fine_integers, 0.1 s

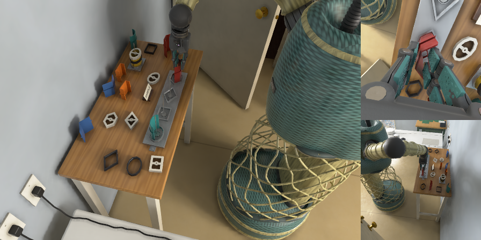R 543 -231 956, 0 0 -100, 98 -21 0, 20. Base. Camera 539 725 1811, 0 -60 -80, -100 -1 1
54345,-23083,95572,24399,19786,20,2036,0,0,0

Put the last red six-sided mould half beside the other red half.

54291,-23060,96943,24411,19797,32,2039,13,0,-1
